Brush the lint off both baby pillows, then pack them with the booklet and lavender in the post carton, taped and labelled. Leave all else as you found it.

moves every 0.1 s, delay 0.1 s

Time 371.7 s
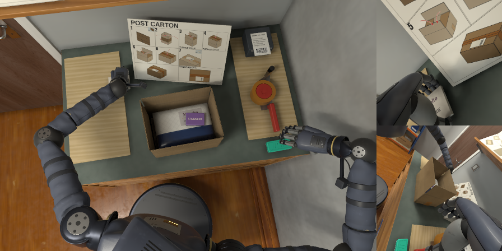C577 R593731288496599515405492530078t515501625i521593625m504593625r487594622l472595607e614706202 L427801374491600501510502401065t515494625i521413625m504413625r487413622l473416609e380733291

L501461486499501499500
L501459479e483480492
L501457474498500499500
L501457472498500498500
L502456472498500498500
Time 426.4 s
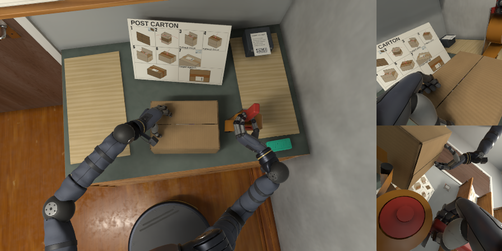C577 R553741315507506600400500506016t515531624i522563625m503561625r488561621l473560609e548791222 L477769314534594493460507409076t518500624i521409626m504409625r488408621l472406608e398726234

R482503501500497502500 L501509500
R482503502500497502500
R482503502500497501500
R483503502500497501500t497529488i499488496r500498499
R484502501500497502500 L501508499500501500500
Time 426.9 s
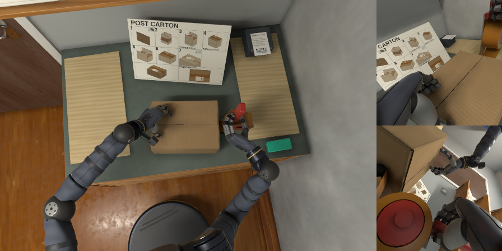C577 R543742315501506600400498501016t513530624i522561624m503561625r488562621l473562609e544793221 L477769314534594493460507409076t518500624i521409626m504409625r488408621l472406608e399727234

R489501501t500530488i499491497m501489495
hold
hold
Rt503531488i500493498m501490496r500497499
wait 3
Rt504531487i499493497l499496499
hold
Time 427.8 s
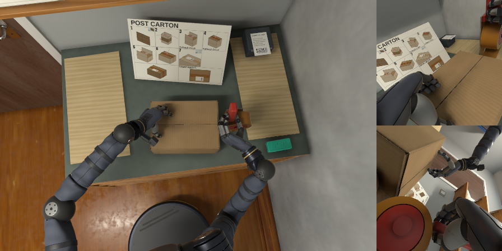C577 R540743315499506600400497499017t512529624i521559624m505561625r487563621l473564609e542794220 L477769314534594493460507409076t518500624i521409626m504409625r488408621l472406608e399727234

hold
Rt505531488
hold
L501508500
Rt506532488
hold
hold
hold
Rt507532487
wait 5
Rt508532487i499494498l498497500
hold
hold
Rt509532487l498495499
hold
hold
hold
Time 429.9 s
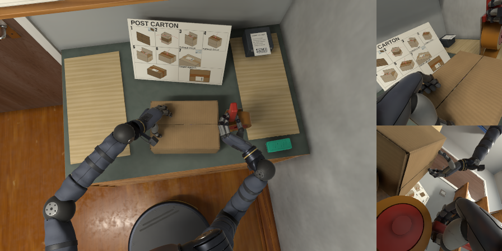C577 R540743315499506600400498499017t514529624i521560624m505561625r487563621l473563609e542793220 L477769314534594493460507409077t518501624i521409626m504409625r488408621l472406608e399727234

hold
hold
hold
hold
hold
hold
Rt509533486m500491496l499495499
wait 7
R493501503502503501500t510533486i500494498
R487500505503506500500
R486495503502504499500
R489489501501501498500e497500508
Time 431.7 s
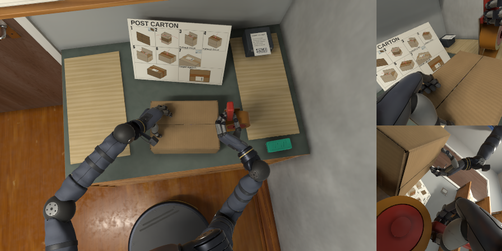C577 R537743316505503600400500505017t515528625i521559624m505561625r487563621l473563609e539794219 L477769314534594493460507409077t518501624i521409626m504409625r488408621l472406608e399727234

R488485501501500496500i499496499m499491497
R485483501500500494500
R484482500500500493500
R484482500500499493500
R484484501500499493500
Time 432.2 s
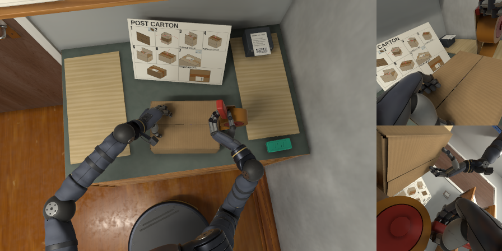C577 R531734316506502600401514506017t516528625i521560624m504561625r487563621l474563609e543792225 L477769314534594493460507409077t518501624i521409626m504409625r488408621l472406608e399727234

R483485501500500493500l496495499
R481488500500500492500e507491517
R479491500500499491500e506492516
R477497501500499489500e507492513
R476503502500499487500e507493511
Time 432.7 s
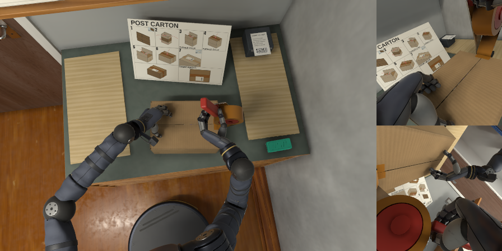C577 R522728316506500600406533506017t516528624i521560624m504561626r487563621l473562609e549787234 L477769314534594493460507409076t518500624i521409626m504409625r488408621l472406608e399727234

R477505503499499488500
R478506504497499491500
R477506504497500494500
R477506504498500496500
R478504503498499499500
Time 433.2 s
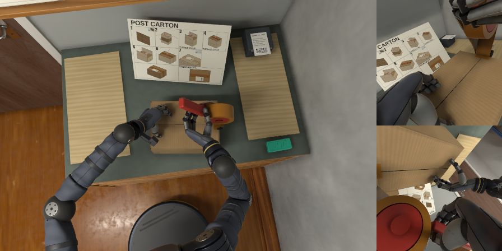C577 R510731317506502600415553504017t516528624i521560624m504561626r487563621l472563609e553782242 L477769314534594492460507409076t518500624i521409626m504409625r488408621l472406608e399727234

R481503502r500496498l499495499
R489502502499500502500e490503503
Re493504499
Rr500497499
L501508500
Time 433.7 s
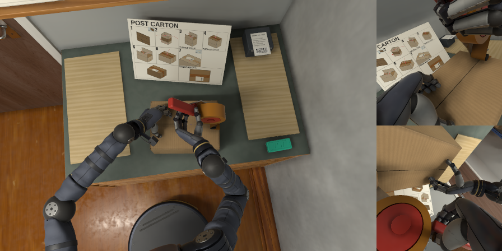C577 R503731317506502600416555503017t516529624i521560624m504561626r487563620l473563609e550781246 L477769314534594492459507409076t518500624i521409626m504409625r488407621l472406608e399727234

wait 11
Rt507533486
hold
hold
hold
hold
hold
R499502501 L501502496509497500500t497496501i500504500m500503500r500503501l500502501
R498501501 L502497490519494500500t497491501i500506500m500504500
R498501500498500502500 L503494486523493499500t499484501i500509500m500506500r500505500l500504501
R498501500 L505496484522494498500t501476499i500512499m500506499r500504500e478513490
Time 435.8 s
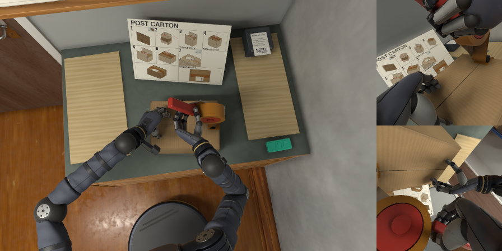C577 R503731317505503600416554503017t515529624i521560624m504562626r487564620l472563609e550781246 L477767312533594510465522409068t514496625i521413626m504412625r488410622l472408608e393725233

L506497485522494498500t502474497i500514499m500508499e484530488
R500501502 L504496487522494498500t499507500i500495500m500499501e490540487
L504496486523493498500t499513501i500493501m500499501r500503500l500503500e497549484
L504497483525491498500t499515501e503556480
R499502501 L505498482528491498500t500502500i500502500m500504500r500505500l500503500e510559476
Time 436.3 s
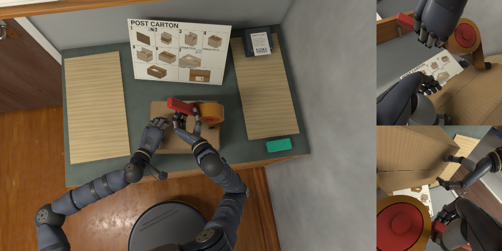C577 R502731317505504600416554503017t515529624i521560624m503562626r487564620l472563609e550780248 L479765306531580551477559423056t515487625i521417626m504416625r488415622l472413609e385741226

R496502500 L506502481529491499500l500503500e515558473
R494502500 L506506481528490499500e518548475
R489502500 L505507484522492498500r500504500l500505500e515532482
R483502500 L504506492511497499500t501496499i500504499m500502499e508516490
R475502499500501502500 L501506497t501488498i500509499m500505499r500505500l500505500e503507496
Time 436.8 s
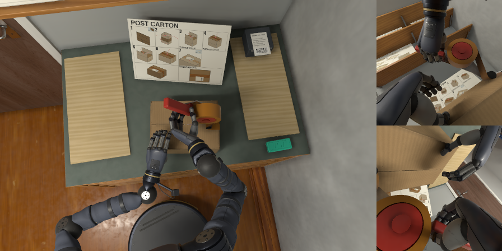C577 R498731317505504600416554503017t515529624i521560624m503562626r487564620l472563609e548780249 L481765298522548585488588454047t514481624i521419626m504420625r488420622l472418609e392766214

R470502498501501502500 L500506499t503479495i500514498m500508499e500503498
R465503497502500500500 L499504499t502481495i500512498m500508499r500505500l500505500
R459506496502499498500e473502507 L500502499t502481495i500512498m500509499
R453509496502499495500e467502509 L500503499t500495499i500506499r500506500l500505500
R447512498501499492500e462499511 L499503499t498515505i500494502m500498501
